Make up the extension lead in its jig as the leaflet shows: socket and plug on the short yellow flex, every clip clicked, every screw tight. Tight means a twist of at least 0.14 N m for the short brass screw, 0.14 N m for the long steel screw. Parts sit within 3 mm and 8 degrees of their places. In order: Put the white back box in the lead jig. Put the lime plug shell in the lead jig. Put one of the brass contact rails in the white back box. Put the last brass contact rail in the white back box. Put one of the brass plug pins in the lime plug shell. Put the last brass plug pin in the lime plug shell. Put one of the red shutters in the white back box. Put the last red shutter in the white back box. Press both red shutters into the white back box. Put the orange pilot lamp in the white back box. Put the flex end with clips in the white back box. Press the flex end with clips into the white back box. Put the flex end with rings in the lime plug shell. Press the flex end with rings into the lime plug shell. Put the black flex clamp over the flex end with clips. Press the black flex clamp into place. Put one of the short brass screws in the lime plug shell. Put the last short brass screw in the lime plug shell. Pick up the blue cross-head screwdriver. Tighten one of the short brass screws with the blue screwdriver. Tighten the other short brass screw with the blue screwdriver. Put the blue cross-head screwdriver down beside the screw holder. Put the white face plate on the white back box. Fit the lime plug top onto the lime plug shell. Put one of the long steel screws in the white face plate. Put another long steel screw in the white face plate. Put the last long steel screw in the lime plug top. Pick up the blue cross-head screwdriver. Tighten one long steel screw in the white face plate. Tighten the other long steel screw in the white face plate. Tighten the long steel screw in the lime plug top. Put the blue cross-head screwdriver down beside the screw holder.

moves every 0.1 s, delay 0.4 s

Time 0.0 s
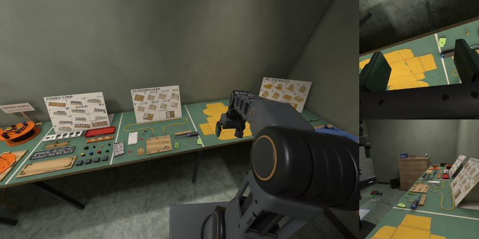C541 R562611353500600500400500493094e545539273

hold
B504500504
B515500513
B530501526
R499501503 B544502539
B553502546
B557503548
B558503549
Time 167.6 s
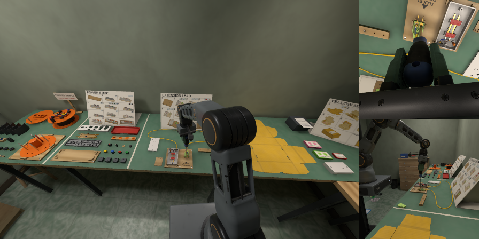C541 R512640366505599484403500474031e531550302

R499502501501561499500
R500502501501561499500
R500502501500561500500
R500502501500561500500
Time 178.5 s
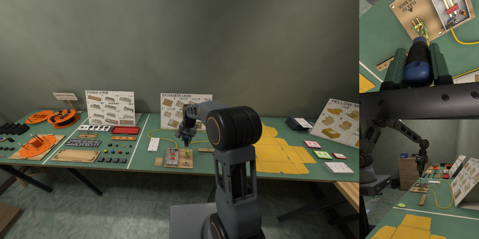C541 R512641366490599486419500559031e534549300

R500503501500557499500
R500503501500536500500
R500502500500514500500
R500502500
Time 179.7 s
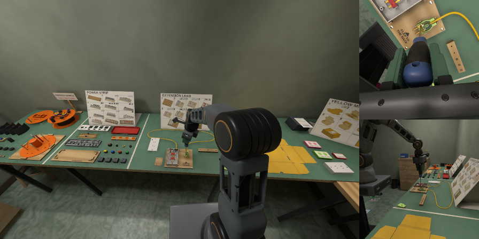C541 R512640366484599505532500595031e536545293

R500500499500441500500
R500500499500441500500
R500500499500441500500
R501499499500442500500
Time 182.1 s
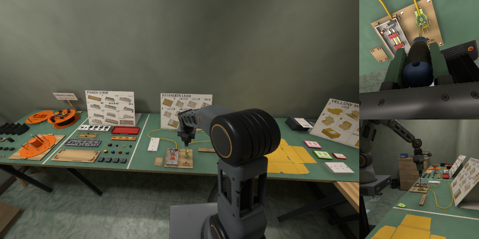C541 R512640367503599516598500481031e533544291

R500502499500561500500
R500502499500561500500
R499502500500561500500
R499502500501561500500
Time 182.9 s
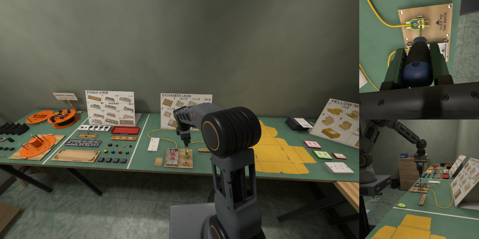C541 R512641366516599496481499402031e529549299

R499502500501561500500
R499502501501561500500
R499502501501561500500
R499502501501561500500
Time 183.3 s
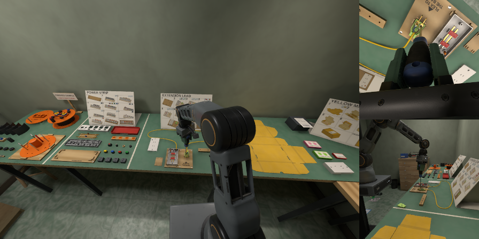C541 R512641366508599485412500453031e531550302

R499502501501561499500
R499502502500561499500
R500502502500561500500
R500502501500561500500
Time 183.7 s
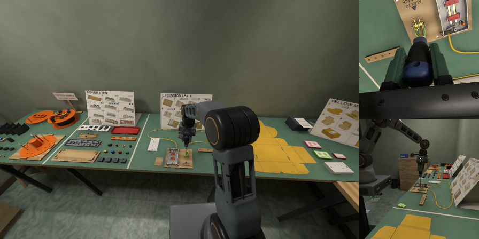C541 R512641366493599485408500540031e533549301

R500502501500561499500
R500503501500557499500
R500503501500536500500
R500502500500513500500
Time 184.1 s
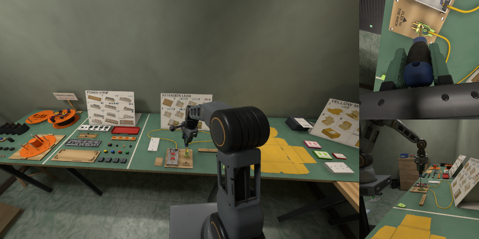C541 R512641366484599495474500596031e535547297

hold
hold
R500499500500495500500
R500496500500486500500
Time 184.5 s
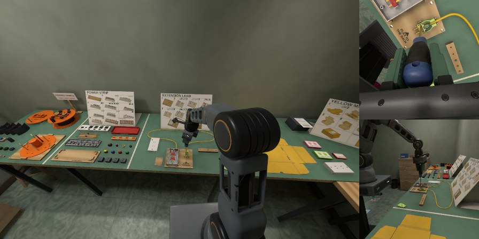C541 R512641367484599506537500593031e535545294

R500495500500470500500
R500497499500454500500
R500499500500447500500
R500500499500446500500
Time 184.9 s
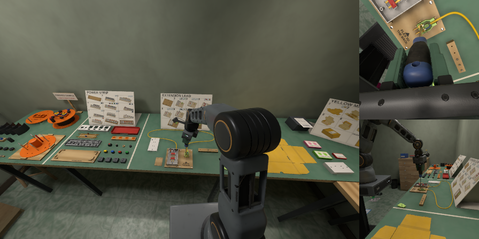C541 R512641366484599506535500594031e536545294

R500500499500446500500
R500500499500446500500
R501500500500446500500
R501500500500446501500
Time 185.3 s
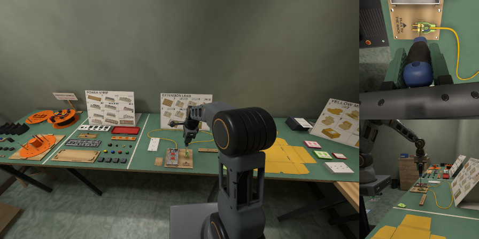C541 R512639366484599496476500597031e535547296

R501500500500446501500
R501500500500446500500
R501500500500445499500
R501500500500446500500
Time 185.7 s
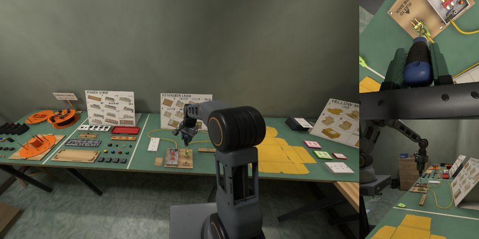C541 R512639366494599485409500541031e533549301

R500500500500446500500
R501499500500446500500
R501499500500446500500
R500501501500450500500
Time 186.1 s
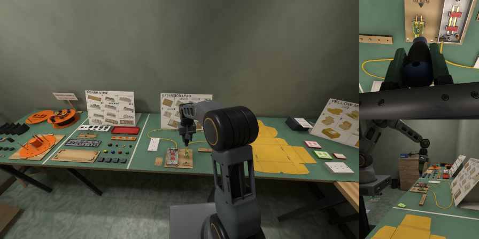C541 R512640366507599485408500461031e531550301

R500504500499468500500
R500506500499492500500
R500504500500521500500
R500503500501543500500
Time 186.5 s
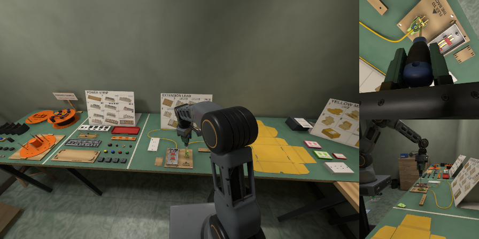C541 R513640366516599494464501407031e530548298

R500503500501553500500
R499502500501556500500
R499502500501556500500
R499502501501552500500
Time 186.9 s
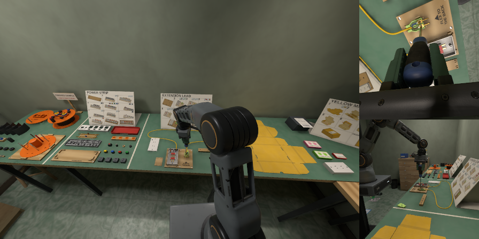C541 R512641366516599493461500408031e529549300

R500502501501533500500
R500502501501513500500
hold
hold
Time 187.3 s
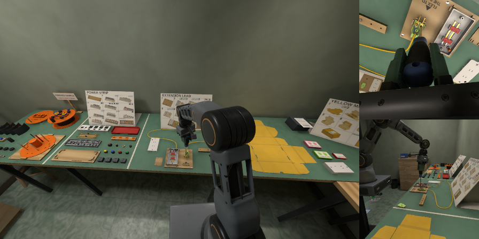C541 R512641366506599484407500464031e531550302

R500502500501525500500
R499502500501545500500
R500502500501535500500
hold
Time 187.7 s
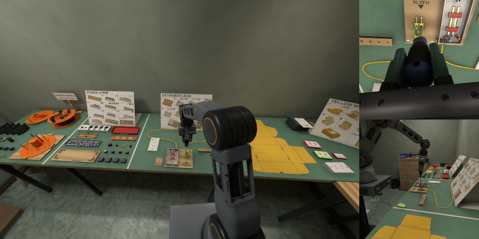C541 R512641366503599483402500483031e531550303

R500502501500503500500
hold
R500502500500505500500
R499502500501525500500
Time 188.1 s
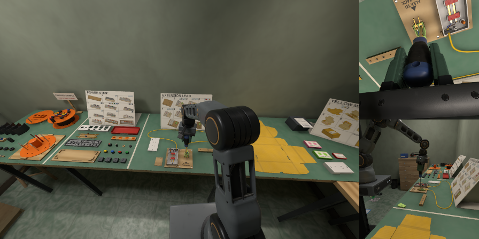C541 R512641366496599484403500524031e532550302

R499502501500542500500
R500503501500533500500
R500502500500514500500
hold
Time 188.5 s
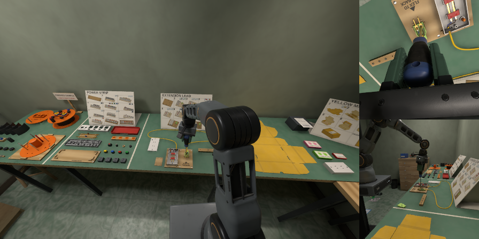C541 R512641366495599484405500532031e533549301

hold
R500502501500525500500
R500503501500545500500
R500503501500534500500
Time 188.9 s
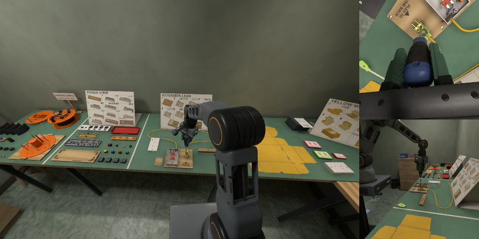C541 R512641366489599487424500564031e534549300

R500502500500514500500
hold
hold
hold
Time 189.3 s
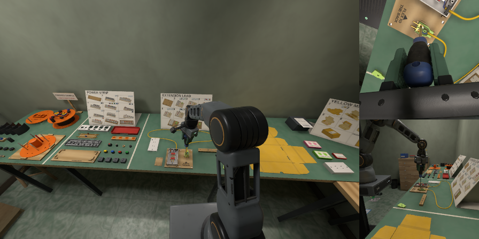C541 R512641366485599492453500588031e535548299

R500503501500525500500
R499503501500545499500
R500503501500534499500
R500503501500514500500
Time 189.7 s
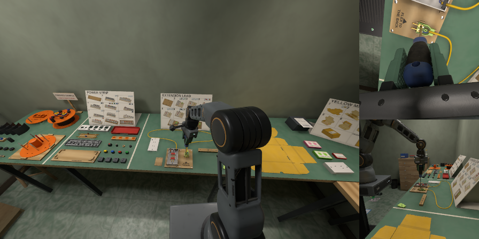C541 R512641366485599493458500591031e535547298

hold
hold
R500503500500511500500
R500503501500519500500
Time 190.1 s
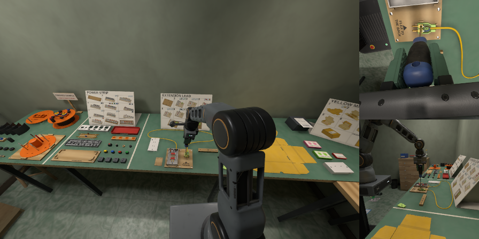C541 R512641366484599500497500600031e535546296

R500503501500516500500
hold
hold
R501502500500483500500
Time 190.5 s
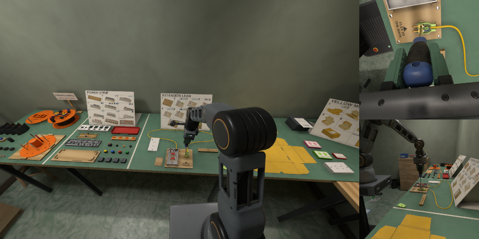C541 R512641366484599501504500600032e535546296

R501500500500462500500
R501499500500469500500
R500497500
R500495500
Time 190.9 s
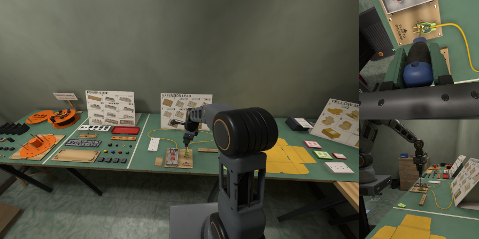C541 R512641366484599502509500600032e535546296

R500493501501499500500
R500495500
R500498500
hold
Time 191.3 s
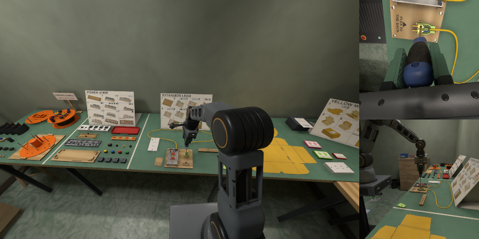C541 R512640366484599496476500597032e535547297

hold
hold
R500502500
R500504500
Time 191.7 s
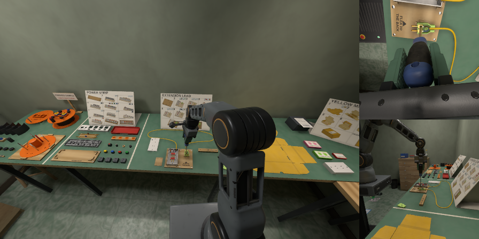C541 R512639366484599496475499597032e535546296

R500504500
R500504501500499500500
R500505501
R500506501
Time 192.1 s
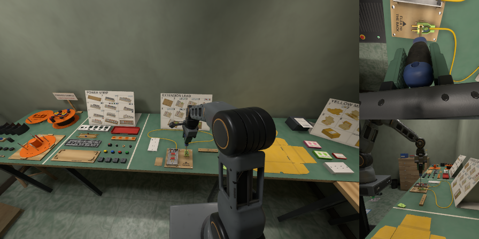C541 R512639366484599496475500597032e535547297

hold
hold
R500503500501505500500
R500503501501510500500
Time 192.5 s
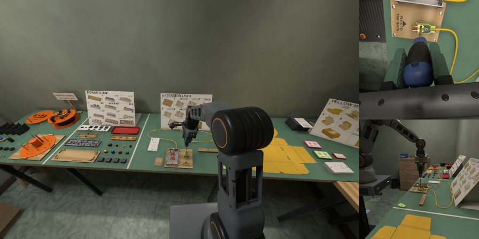C541 R512640366484599495474501597032e535547298

R500502501501513500500
R500502501501513500500
R500503501501509500500
hold
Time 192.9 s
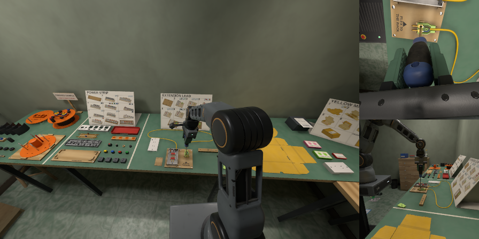C541 R512640366484599496477500597032e535547297

hold
R500503501501505500500
R500503501501508500500
R500503501501506500500
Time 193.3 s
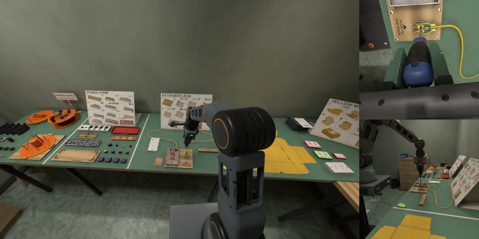C541 R512640366483599498492500600032e535546297

hold
hold
R500502500501503500500
R500502500501506500500
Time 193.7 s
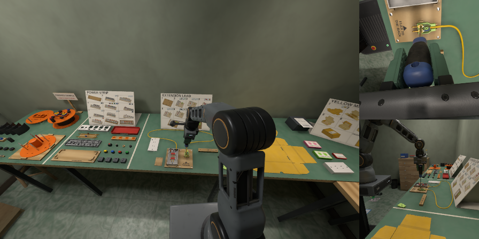C541 R512641366483599500499500600032e535546296

hold
R500502501
hold
hold
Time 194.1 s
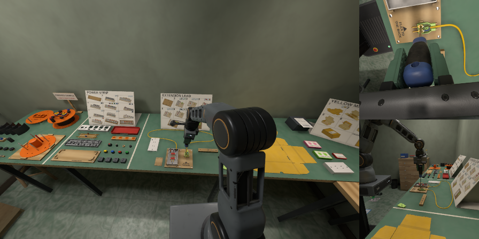C541 R512641366483599501503500600032e535546296

R500502501500503500500
R500502501500506500500
hold
hold
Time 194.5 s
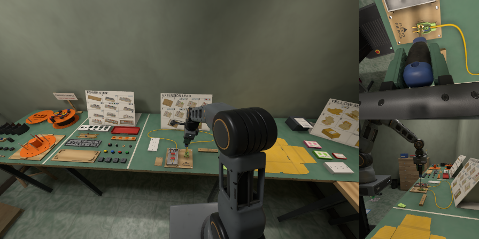C541 R512641366483599501505500600032e535546296

R500502500501496500500
R500501499501491500500
R500499500501493500500
R500497500500497500500
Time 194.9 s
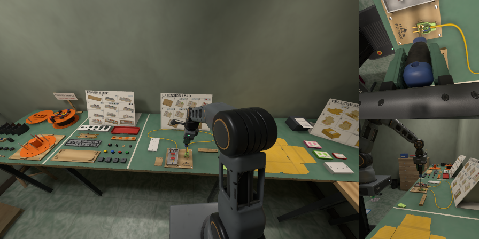C541 R512641367483599501509500600032e535546296

R500495500
R500494500
hold
hold
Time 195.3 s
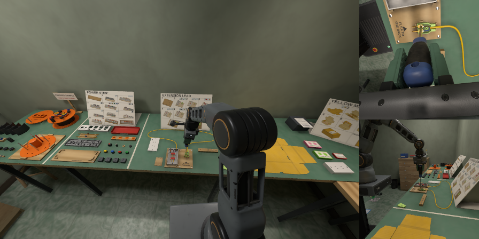C541 R512640366483599500500500600032e535546295

hold
R501496500500493499500
R502493500500483498500
R503494498501468496500
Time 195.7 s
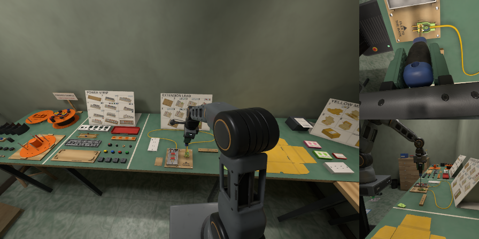C541 R512639366483599500500500600032e536546295

R504498496502455495500
R507501494503448495500
R510501492504447495500
R514501490505447496500
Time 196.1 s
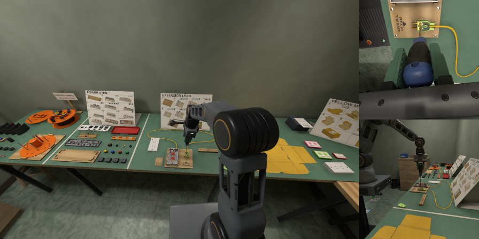C541 R512637366487599497474499597032e535546295

R517501489505447497500
R522501490506446498500
R525501493507446499500
R529502496507447500500
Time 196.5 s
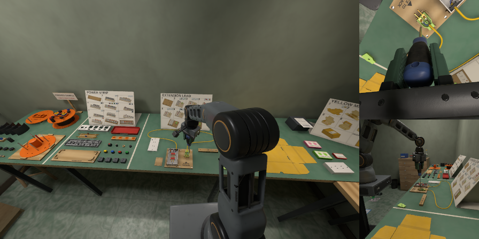C541 R516637363496600496419499558032e535545294

R531503499506447502500
R531502504505448503500
R530502508505450503500
R528503512504450504500
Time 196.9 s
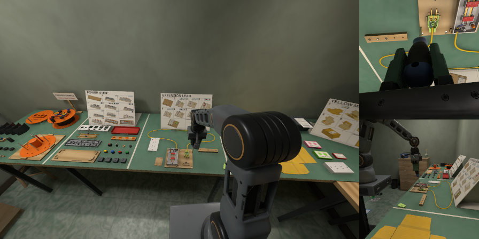C541 R527638360498600506404499473032e539542286

R526504516503450505500
R522509517503457505500
R517516515502468504500
R511520509501481502500
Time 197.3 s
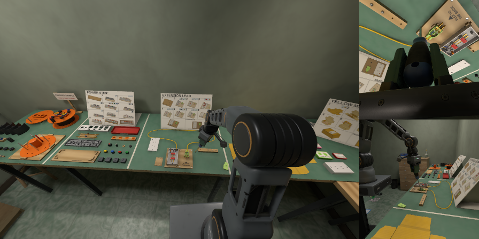C541 R540639363487599507449499414032e544543289

R504520504
R500513501
R499505500
hold
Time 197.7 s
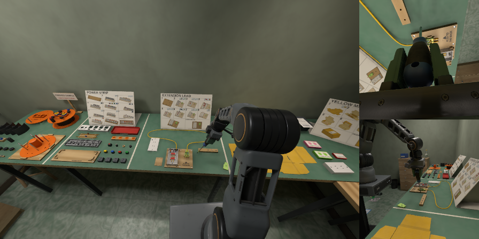C541 R548646369479598501495500400032e548548299

hold
R509505499500500498508
R519509499500500496500
R524513499500500495500
R522514499500500494500
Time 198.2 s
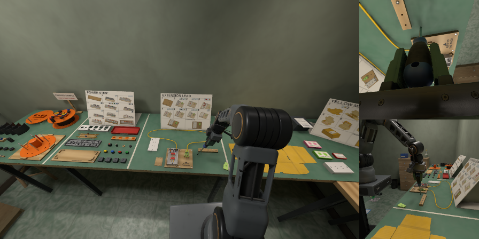C541 R548649369479598501496500400032e548549301

R520514499499500495500
R519515499500500495500
R519516499500500495500
R517516499500500495500
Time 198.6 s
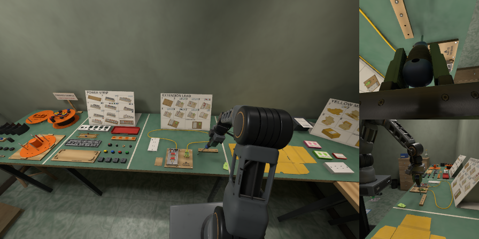C541 R554652369483598501496500400032e550550303

R516517499500500495500
R515519499500500495500
R514520499499500495500
R513520500499500495500
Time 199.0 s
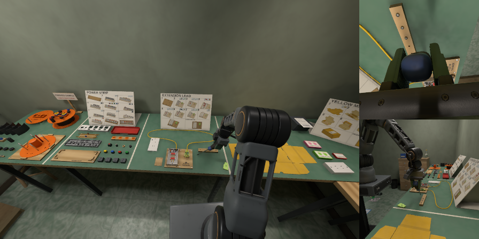C541 R562658368490599501496500400032e553552306

R512521500500500496500
R510521499
R509522499
R507522500
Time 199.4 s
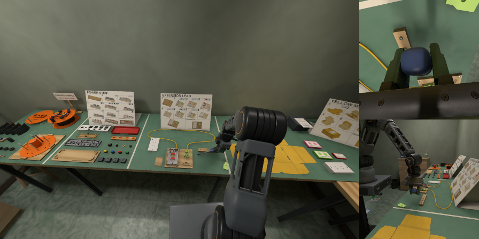C541 R570668368497600500496500400032e556557312

R506522500
R504521500
R502514500
R501506500
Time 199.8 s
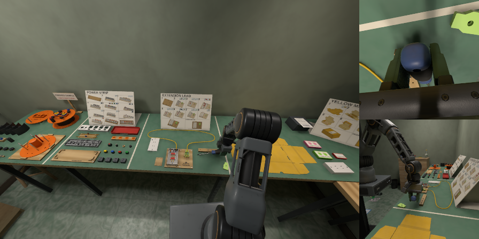C541 R574677368499600500496500400032e559563316

hold
hold
R500500500500500499500
hold
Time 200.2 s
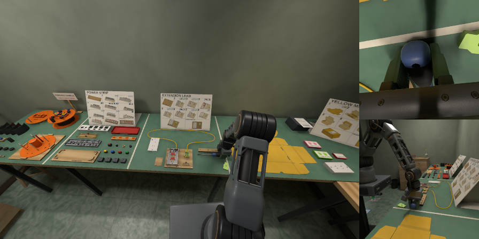C541 R575685368499600500496500400032e561566319

hold
R500501500500500500514
hold
R500500500
